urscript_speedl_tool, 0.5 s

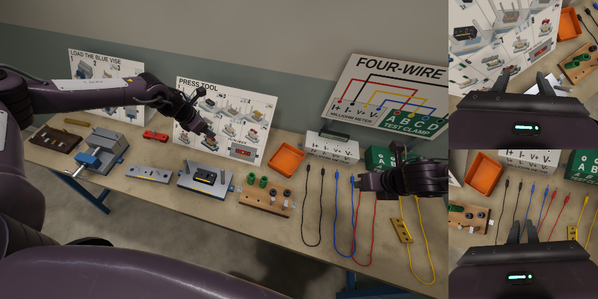R 418 575 301, 0 91 41, 100 1 -2, 15. L -64 574 534, 46 84 28, 52 0 -85, 57. Base. Camera 1618, 0 80 61, 100 0 0

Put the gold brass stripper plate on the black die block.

speedl(in_tool([0.001, -0.001, 0.000, 0.00, 0.00, 0.00]), a=5) # right
rq_move(221) # right
speedl(in_tool([-0.001, -0.001, 0.000, 0.00, 0.00, 0.00]), a=5) # left
rq_move(123) # left
set_base([-0.002, -0.109, -0.001])
